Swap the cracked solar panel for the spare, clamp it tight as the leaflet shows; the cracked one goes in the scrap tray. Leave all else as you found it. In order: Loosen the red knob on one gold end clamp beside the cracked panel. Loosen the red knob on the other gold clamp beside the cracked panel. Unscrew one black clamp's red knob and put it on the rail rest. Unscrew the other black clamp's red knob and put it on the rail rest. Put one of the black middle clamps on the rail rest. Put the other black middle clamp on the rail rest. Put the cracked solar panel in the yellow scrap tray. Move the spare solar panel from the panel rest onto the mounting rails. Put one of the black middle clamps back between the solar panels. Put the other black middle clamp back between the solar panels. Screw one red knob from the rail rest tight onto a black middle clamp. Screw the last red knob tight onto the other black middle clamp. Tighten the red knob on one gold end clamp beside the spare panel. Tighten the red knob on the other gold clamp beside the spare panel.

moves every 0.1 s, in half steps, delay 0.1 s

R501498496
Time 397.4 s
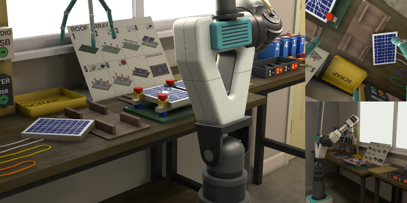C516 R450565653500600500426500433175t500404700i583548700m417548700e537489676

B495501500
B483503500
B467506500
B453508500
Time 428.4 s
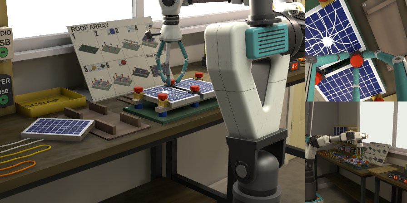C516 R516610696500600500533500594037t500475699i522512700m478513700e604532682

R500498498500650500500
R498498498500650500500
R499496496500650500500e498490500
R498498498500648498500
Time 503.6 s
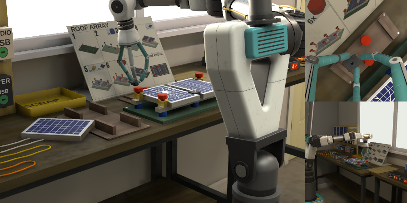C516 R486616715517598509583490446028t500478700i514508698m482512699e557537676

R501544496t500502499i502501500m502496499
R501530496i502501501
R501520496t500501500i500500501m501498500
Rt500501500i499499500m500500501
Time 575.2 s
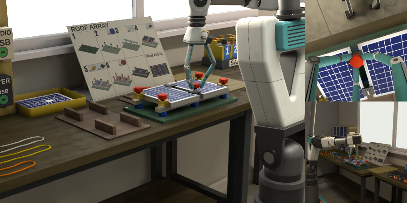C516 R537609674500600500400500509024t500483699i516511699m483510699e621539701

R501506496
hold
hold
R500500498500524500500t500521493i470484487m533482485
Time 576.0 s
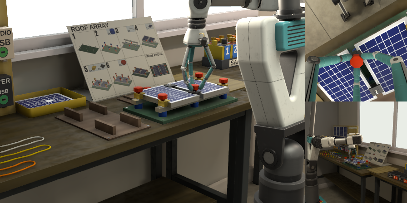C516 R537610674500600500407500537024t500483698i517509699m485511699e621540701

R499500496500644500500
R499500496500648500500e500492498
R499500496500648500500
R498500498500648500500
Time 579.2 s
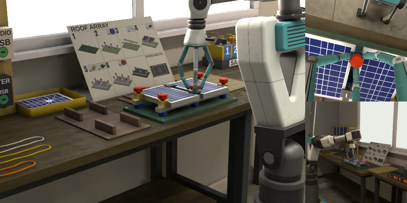C516 R536610674500600500410500456034t500478699i520513699m479512699e621528699

R501498496500464500500t500498501
R499498496500432500500t500498501i501500501
R498496498500396500500t500498501i501500501m499501500
R498496498500372500500e500512502
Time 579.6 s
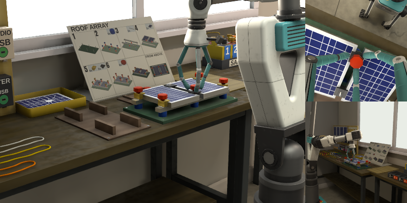C516 R536610674500600500427500431037t500475700i521513700m479512699e621530699

R500496498500358498500i501500500
R501496496500354500500
R501496496500352500500e502514502
R501498496500350500500
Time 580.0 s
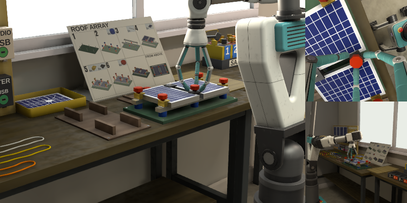C516 R536610674500600500488500401038t500475700i522513700m478513700e621531700

R501498496500350500500e504508501
R499498496500350500500
R498496498500352500500
R501500496500350500500
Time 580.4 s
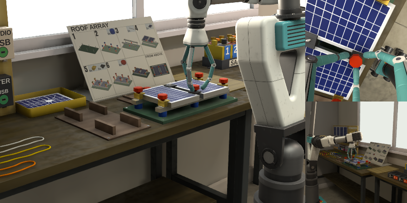C516 R536610674500600500565500424038t500475700i522513700m478513700e621532700

R498500500500350500500e508512503
R500498498500350502500
R501496496500352502500
R499496496500352500500
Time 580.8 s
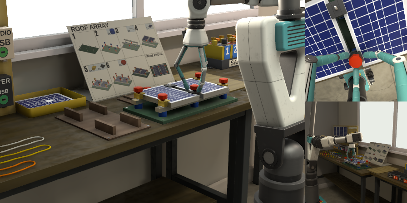C516 R536610674500600500600500507038t500475700i522513700m478513700e621535700

R499496496500352500500e504512503
R499496496500350500500
R498496498500350500500
R500496498500350500500e506510501
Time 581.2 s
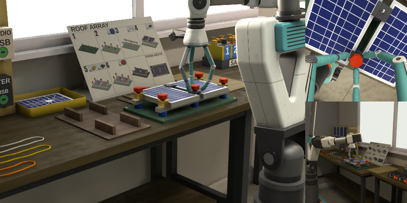C516 R536610674500600500570500572038t500475700i522513700m478513700e621536701

R500498498500352500500
R501498496500352500500
R501498496500352500500e506510501
R498498498500350500500
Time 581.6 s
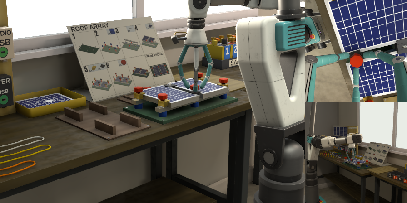C516 R536610674500600500495500600038t500475700i522513700m478513700e620538701

R498498498500350500500
R499498496500350500500e502506500
R498496498500350500500
R501496496500364500500t500506500i496497500m504497500
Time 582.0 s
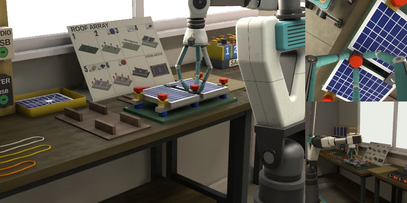C516 R536610674500600500416500555038t500475700i522513700m478513700e620539701

R501496496500384500500
R501498496500430500500t500506500i496497500m504497500
R500498498500488500500t500501500i495498500m504498500
R498498498500548500500i495498500m501500500
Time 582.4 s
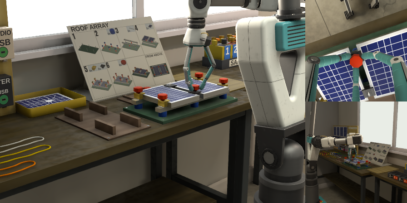C516 R536610674500600500401500510029t500480700i518510700m481510700e620540701

R498498498500598500500t500502499i499500499e504494499
R498498498500628500500t500512496i488494495m513492495
R500498498500644500500t500520493i477490491m522486491
R500498498500648500500t500520493i475489490m523485490e508494499
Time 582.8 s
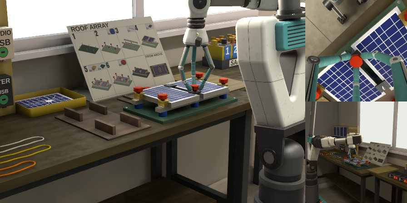C516 R536610674500600500418500557026t500481699i517508699m483510699e620539701

R500496498500650500500
R500496498500650500500t500520493i472488489m525482489
R500496498500650500500t500523492i469487487m528480487e505488497
R500496498500650498500t500525490i466485485m531479485
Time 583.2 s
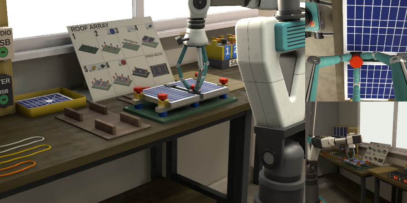C516 R536610674500600500497500600024t500483699i516508699m483510699e621538701

R500496498500650498500i466486485m531479485
R502496498500650500500
R502496498500650500500t500524491m531478485e508492499
R503496496500650500500
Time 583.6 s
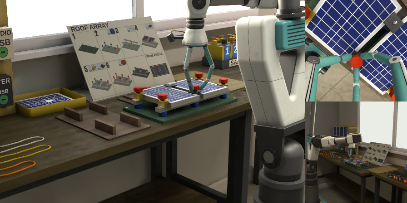C516 R536610674500600500572500570024t500483698i516508699m483510699e621536700

R503496496500650500500
R503496496500650500500e505488497
R503496494500650500500i466487485m531478485
R501496494500650498500
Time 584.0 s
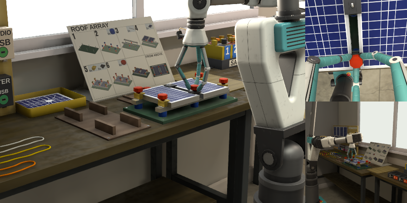C516 R536610674500600500600500504023t500483698i516508699m483510699e621535700

R501496494500650500500
R501496494500650500500e502492498
R501496494500650500500
R499496494500650500500
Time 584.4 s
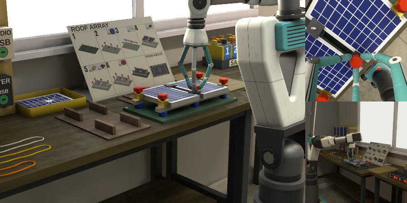C516 R536610675500600500563500422023t500483698i515508699m482509699e621533700

R499496494500650500500e503486496
R497496493500650500500
R497496493500650500500
R497496495500650500500
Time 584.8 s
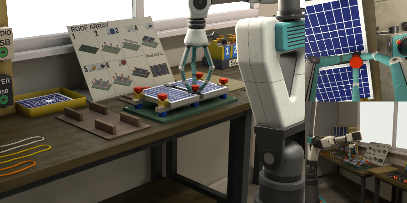C516 R537610674500600500495500400024t500483698i515509699m482509699e621531700

R497496495500650500500e500486498
R497496495502638500500t500512496i482493494m517489494
R496496497502616500500t500499500i500500501m500500501
R496496497500582500500i501500500m499500500
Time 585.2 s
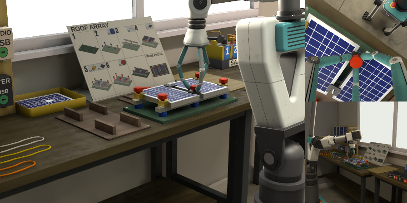C516 R537610674500600500424500435024t500482698i516509699m482509699e621529699

R496496497500546500500t500499500i501501500m499501500
Rt500499499i500502499m498501499
Rt500499500i500503500m497501500
Rt500498500i501503500
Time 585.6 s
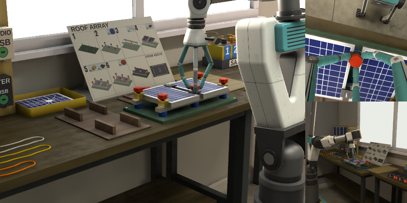C516 R536610674500600500409500458031t500479698i519510699m480511699e621528699

R500498498i501502500
Ri501500500
hold
Rt500499500i502500500m500501500
R502498498t500498500i502501500
hold
Rt500499501
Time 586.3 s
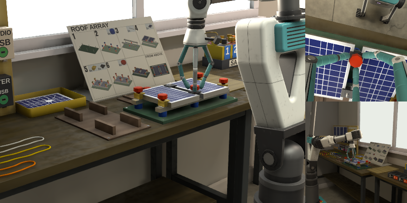C516 R536610674500600500409500458036t500476699i521512699m479512699e621528699

Rt500499501
hold
hold
R498498498500478500500
R498498498500450500500
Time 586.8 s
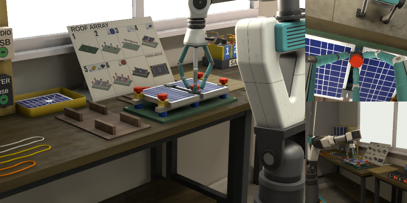C516 R536610674500600500410500457037t500475700i522512699m479512699e621528699

R498498498500412500500
R501498496500382500500e502512502
R501496496500362500500
R501496496500354500500
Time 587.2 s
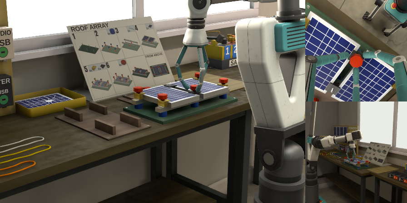C516 R536610674500600500440500420037t500475700i522512699m479512699e621530699

R500498498500352500500e504514503
R500498498500352500500
R500498498500350500500
R501498496500350500500e506514503
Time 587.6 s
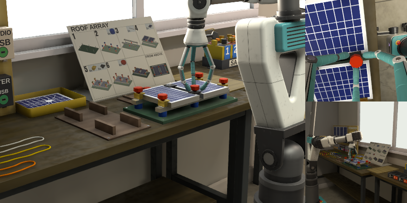C516 R536610674500600500527500404037t500475700i522512699m479512699e621532700

R499498496500350500500
R498496498500350502500e506510501
R499496496500350502500
R500496498500350502500
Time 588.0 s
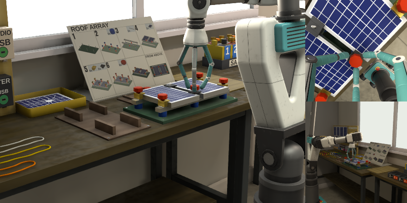C516 R536610674500600500590500456037t500475700i522512699m479512699e621534700

R501498496500350500500e506514503
R500498498500350500500
R501498496500352500500e504508501
R501498496500352500500
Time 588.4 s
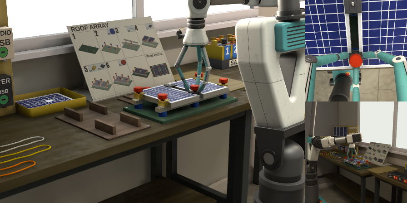C516 R536610674500600500596500527037t500475700i522512699m479512699e621535700

R501498496500352500500
R498498498500350500500e506514503
R498498498500350500500
R500498498500350500500e506508501
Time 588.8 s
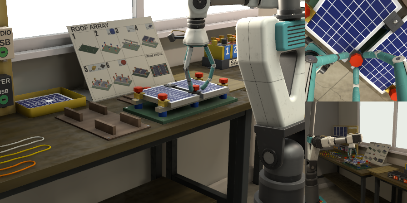C516 R536610674500600500546500589037t500475700i522512699m479512699e621537701

R501496496500350500500
R500496498500350502500
R498498498500350500500e506508501
R500498498500350500500
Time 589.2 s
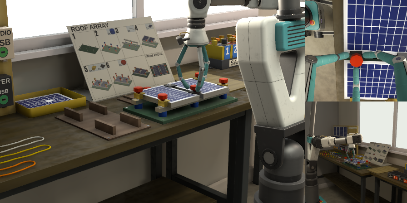C516 R536610674500600500465500594037t500475700i522512699m479512699e621538701

R499498496500350500500
R499496496500354500500t500503500i498499500m502499500
R500498498500374500500t500506500i496498500m504498500
R500498498500404500500e506506501
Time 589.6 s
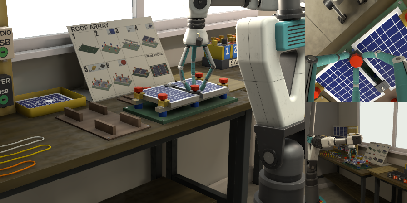C516 R536610674500600500408500538035t500476700i521512699m479512699e621539701

R500498498500460500500t500506500i496498500m504498500
R500496498500516500500t500501500i500500501m504497500
R498496498500576500500t500502499i499499499m502499499
R498498498500614500500t500512496i486492495m513492495e504496499
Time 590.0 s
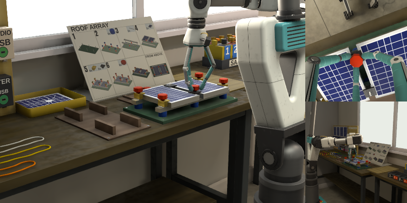C516 R536610674500600500402500518029t500480700i519511700m483510700e621540701

R501498496500638498500t500521492i474486489m523486490
R501498496500646498500t500520493i475488490m521486491
R501496496500650500500i476488491e505488497
R498496498502650500500t500518494
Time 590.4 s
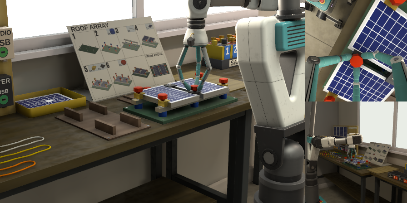C516 R536610674500600500448500586025t500482699i518509699m484510699e621539701

R500496498502650500500t500519493i474488490m523485490
R500496498500650500500t500522492i471487488m526484488
R500496498500650500500t500524491i468485486m529482486e506492499
R500496498500650500500t500525490i467485485m530481485
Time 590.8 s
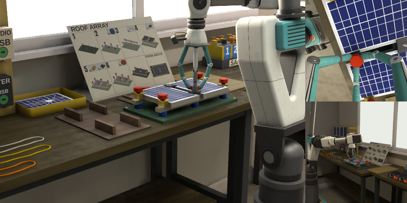C516 R536610674500600500518500598024t500482699i518509699m484510699e621538701

R500496498500650500500i467485486
R500496498500650500500e506492499
R502496498500650500500
R502494498500650500500
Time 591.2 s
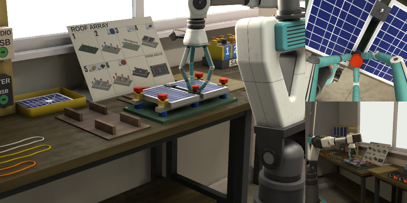C516 R536610674500600500585500553024t500483698i517509698m484510699e621536701

R502496498500650498500e504492499
R502496498500650498500
R503496496500650500500e505488497
R503496496502650500500
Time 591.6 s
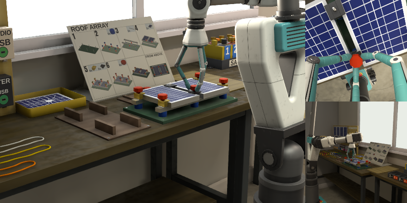C516 R536610674500600500596500473024t500482698i517509698m483509699e621535700

R503496496502650500500
R501496496500650500500e503486496
R501496496500650500500
R501496496500650500500t500521493i472487489m528484488
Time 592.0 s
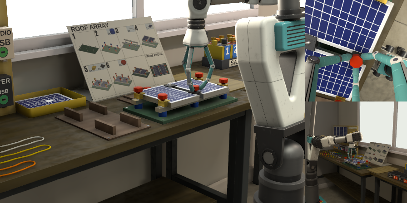C516 R536610674500600500545500410024t500483698i516509698m483509699e621533700

R501496496500650500500t500517495i477490492m523487491
R501496496500650500500t500518494i476489491m525487490
R501496496500650500500t500517495i477490492m523487491
R499496496500646498500t500513496i482492494m518490493
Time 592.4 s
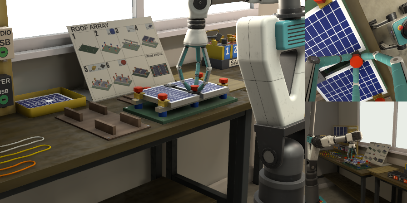C516 R536610674500600500464500407025t500482699i516510699m483509699e621531700

R499496496500628498500t500504499i494497498m506496498
R498496498500602498500t500499500i501500500m499500500
R498496498502564500500t500499500i501501500e505482497
Rt500499500i501501500m498501500
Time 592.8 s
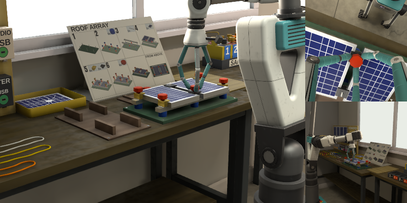C516 R536610674500600500413500451028t500480699i519510699m482510699e621530699

Rt500498500i501501500m498501500
Rt500497500i502502500m497501500
Rm498501500
Ri501501500
R501498496500488500500t500499500m499501500
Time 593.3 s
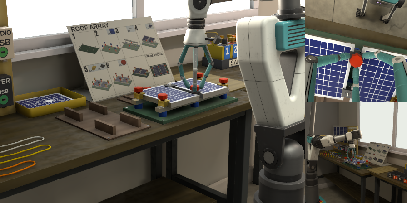C516 R536610674500600500409500459035t500477699i521512699m479511699e621528699

R501498496500466500500t500498500
R501498496500432500500i501500500
R500498498500396500500
R500498498500372500500e504514503
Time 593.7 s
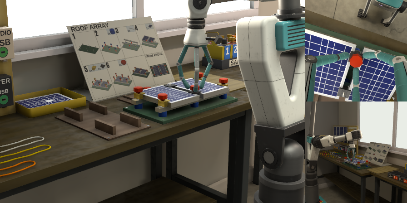C516 R536610674500600500416500445037t500475699i521512699m478512699e621529699

R500498498500358500500
R500498498500352500500
R501496496500350500500e502514502
R501496496500350500500
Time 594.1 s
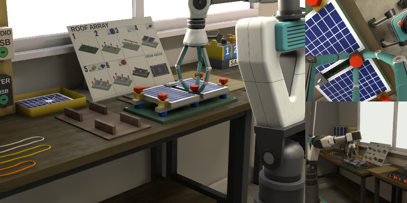C516 R536610674500600500475500403037t500475699i522512699m478512699e621531700

R501498496500350500500
R498498498500350500500e504514503
R500498498500350500500
R498498498500350500500
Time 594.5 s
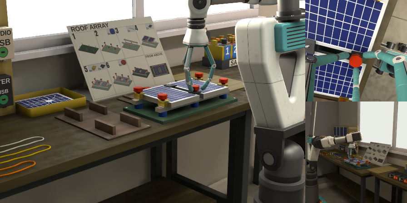C516 R536610674500600500555500417037t500475699i522512699m478512699e621533700

R499498496500350500500e506512503
R500498498500350502500
R500498498500350502500e508506499
R501496496500350502500
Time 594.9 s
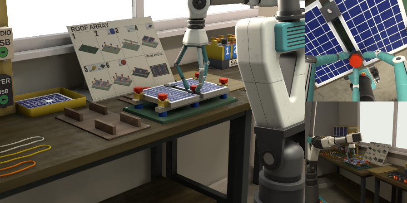C516 R536610674500600500599500485037t500475699i522512699m478512699e621535700

R501496496500350500500
R501500496500350500500
R498500498500350500500
R498498498500350500500e504512503
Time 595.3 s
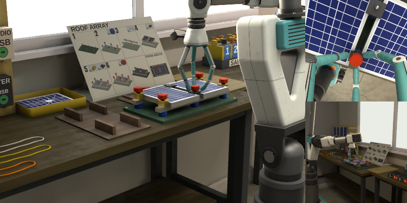C516 R536610674500600500571500571038t500475699i522512699m478512699e621537701

R501496496500350500500
R501498496500350500500
R500498498500350500500e506508501
R500498498500350502500
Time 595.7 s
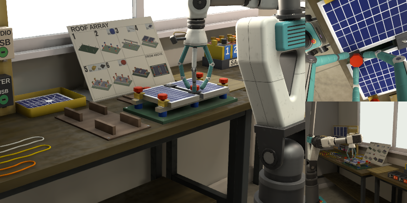C516 R536610674500600500506500600038t500475699i522512699m478512699e620538701

R500498498500350500500
R499498496500350500500e502506500
R498498498500350500500
R499496496500362500500t500504500i496498500m504498500
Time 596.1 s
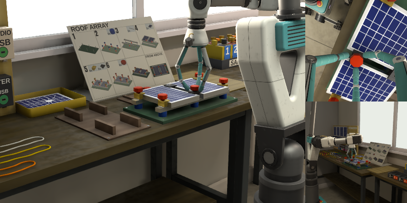C516 R537610674500600500430500571038t500475699i522512699m478512699e621539701

R501496496500384500500
R500498498500432500500t500504500i496498500m504498500
R500498498500488500500t500504500i496498500m504498500
R500498498500548500500t500504500i496498500m504498500
